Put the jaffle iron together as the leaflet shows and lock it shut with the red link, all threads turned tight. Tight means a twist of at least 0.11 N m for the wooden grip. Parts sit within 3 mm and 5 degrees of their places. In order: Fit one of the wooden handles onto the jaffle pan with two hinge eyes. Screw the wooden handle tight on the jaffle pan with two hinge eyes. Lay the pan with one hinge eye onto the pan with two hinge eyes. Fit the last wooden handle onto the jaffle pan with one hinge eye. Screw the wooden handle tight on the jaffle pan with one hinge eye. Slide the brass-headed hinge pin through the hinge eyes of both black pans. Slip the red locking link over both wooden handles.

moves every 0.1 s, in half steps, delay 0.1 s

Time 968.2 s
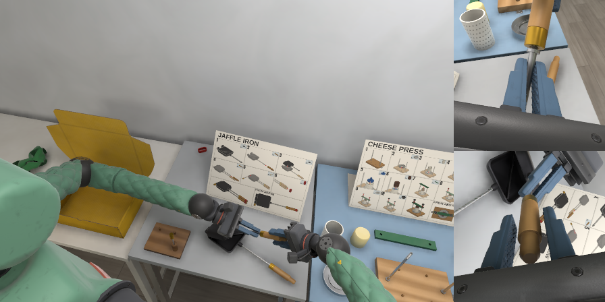C546 R536730376435558550462419545030e595658231 L526741385590535472461531413008e357724439

R497498500500500500470
hold
hold
R497496498
hold
hold
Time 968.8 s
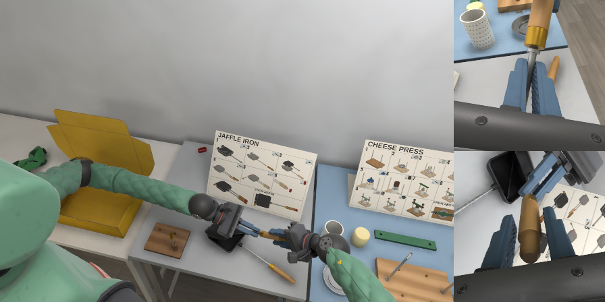C546 R536730376435558550462419545021e595658231 L526741385590535472461531413008e357724439

hold
hold
R496496499486512510500
R496496499459536530500
R496498499437556549500e504500515
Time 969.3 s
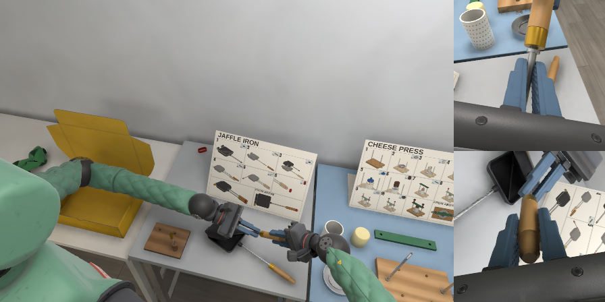C546 R536730376435558550469421553020e595658231 L526741385590535472461531413008e357724439

R497498500428564555500
R497498500425566555500
R497498498428564555500
R497498498428566555500
R496496499428566555500
